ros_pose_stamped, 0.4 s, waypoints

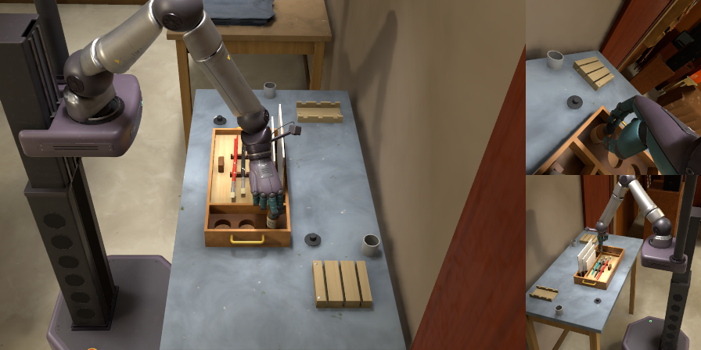R 510 -171 95, 4 -1 -100, 25 -97 2, 24, tips 15 27 124, 23 66 126, 7 66 125, -10 40 64, -22 40 57. Base. Camera 446 -1165 1108, 3 74 -67, 100 -2 2
pose: {position: {x: 0.5096, y: -0.1714, z: 0.0955}, orientation: {x: 0.992, y: 0.126, z: 0.017, w: 0.008}}
gripper: {position: 0.0244}
thumb: {thumb_x: 0.0152, thumb_y: 0.0268, thumb_z: 0.1242}
index: {index_x: 0.0235, index_y: 0.0660, index_z: 0.1255}
middle: {middle_x: 0.0066, middle_y: 0.0664, middle_z: 0.1252}
ring: {ring_x: -0.0099, ring_y: 0.0401, ring_z: 0.0640}
little: {little_x: -0.0216, little_y: 0.0396, little_z: 0.0574}
base: {forward: 0.0000, left: 0.0000, turn_left: 0.000}

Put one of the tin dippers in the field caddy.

pose: {position: {x: 0.5138, y: -0.1734, z: 0.1178}, orientation: {x: 0.991, y: 0.130, z: 0.016, w: 0.008}}
gripper: {position: 0.0558}
thumb: {thumb_x: 0.0148, thumb_y: 0.0097, thumb_z: 0.1242}
index: {index_x: 0.0235, index_y: 0.0843, index_z: 0.1255}
middle: {middle_x: 0.0066, middle_y: 0.0846, middle_z: 0.1252}
ring: {ring_x: -0.0099, ring_y: 0.0402, ring_z: 0.0665}
little: {little_x: -0.0215, little_y: 0.0394, little_z: 0.0592}
base: {forward: 0.0000, left: 0.0001, turn_left: 0.000}
